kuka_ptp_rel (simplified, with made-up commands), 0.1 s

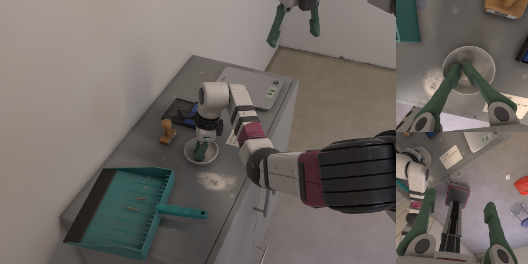R joints 102 -1 21 -158 115 -151, 525 52 1155, 0 0 -100, 0 -100 0, 100. L joints 40 9 61 -1 -97 79, 540 298 830, 6 19 -98, 96 -28 0, 5. Torso joints 773. Camera -174 520 1653, 68 -21 -70, -34 -94 -4

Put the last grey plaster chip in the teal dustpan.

R: PTP_REL {A1 -0.06, A2 -0.03, A3 0.19, A4 -0.01, A5 0.11, A6 0.07}
L: PTP_REL {A1 -1.10, A2 0.02, A3 1.85, A4 0.27, A5 0.16, A6 0.33}
L: GRIP(7.6)
